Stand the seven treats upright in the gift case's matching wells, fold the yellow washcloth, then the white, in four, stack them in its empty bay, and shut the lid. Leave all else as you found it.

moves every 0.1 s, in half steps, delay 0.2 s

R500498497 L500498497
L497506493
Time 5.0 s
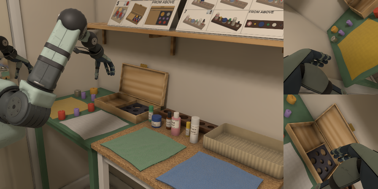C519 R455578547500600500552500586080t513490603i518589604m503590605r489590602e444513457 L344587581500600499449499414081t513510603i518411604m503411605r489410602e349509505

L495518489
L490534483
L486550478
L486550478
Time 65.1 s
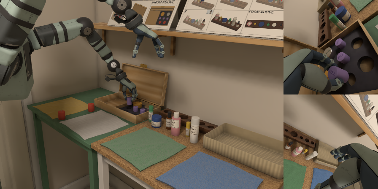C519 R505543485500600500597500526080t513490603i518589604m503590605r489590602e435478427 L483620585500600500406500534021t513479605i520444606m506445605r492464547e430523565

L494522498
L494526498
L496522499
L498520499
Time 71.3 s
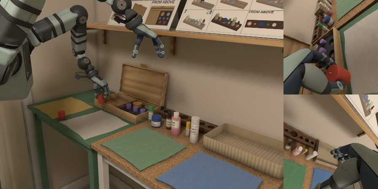C519 R505543485500600500597500526080t513490603i518589604m503590605r489590602e436478427 L448616578500600500404500529030t513484604i520441605m505441605r492466550e425509564

L600496453500506500500t501486497i499507498m500507498r500499498
L600496453t501485497
L599498457501504498500r500499499e522526462
L592502460500504497500e520532472
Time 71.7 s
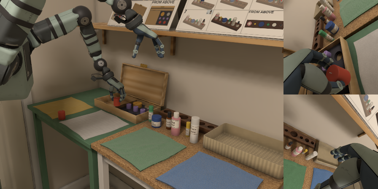C519 R505543485500600500597500526080t513490603i518589604m503590605r489590602e436478427 L470616569499600500405499532030t513484604i520441605m505441605r492465548e431511553

L561514472e516536487
L529524486
L508518496
hold
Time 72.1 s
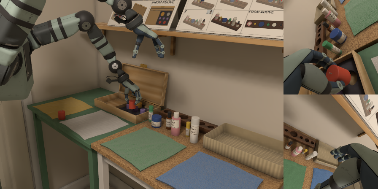C519 R505543485500600500597500526080t513490603i518589604m503590605r489590602e436478427 L488617561500600500406500534030t513483604i520441605m505442605r492464547e435516547

hold
hold
hold
hold
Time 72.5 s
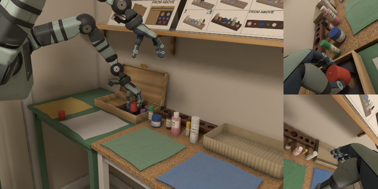C519 R505543485500600500597500526080t513490603i518589604m503590605r489590602e435478427 L490620561500600500406500534030t513484604i520441605m505442605r492464547e435518547

hold
L497498500
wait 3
L496512499
L494524501
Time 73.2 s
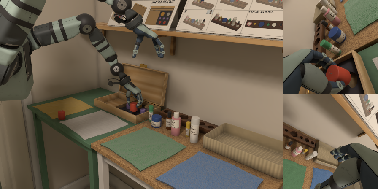C519 R505543485500600500597500526080t513490603i518589604m503590605r489590602e436478427 L490620561500600500406500534030t513484604i520441605m505442605r492464547e435518547

L496526499
L498522499
L498520499
L497518498
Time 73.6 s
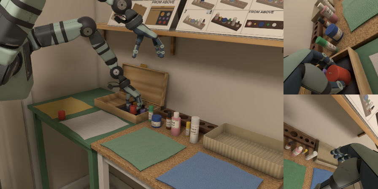C519 R505543485500600500597500526080t513490603i518589604m503590605r489590602e436478427 L489624561500600500406500534030t513484604i520441605m505442605r492464547e436521548

L497516498
L498514499
hold
hold
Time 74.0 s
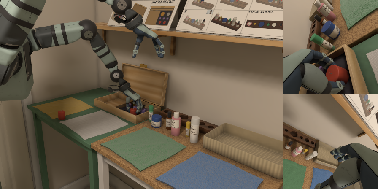C519 R505543485500600500597500526080t513490603i518589604m503590605r489590602e436478427 L489628561500600500406500534030t513484604i520441605m505442605r492464547e437525548

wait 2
L498500499t500493499i500503500m500504499
Lt500499500i500501500m500501500
Lt500501500i500499500m500499500
hold
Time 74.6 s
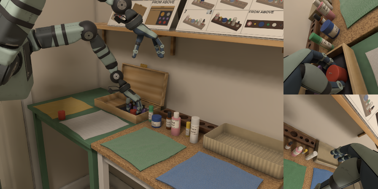C519 R505543485500600500597500526080t513490603i518589604m503590605r489590602e436478427 L489629561500600500406500534030t513484604i520441605m505441605r492464547e437526549

L497500500t500501500i500499500m500499500
L497498500i500499500m500499500
L498490499t500505500i500494500m500494500
L498480499i500494500m500493500r500501504
L498466499t500503500
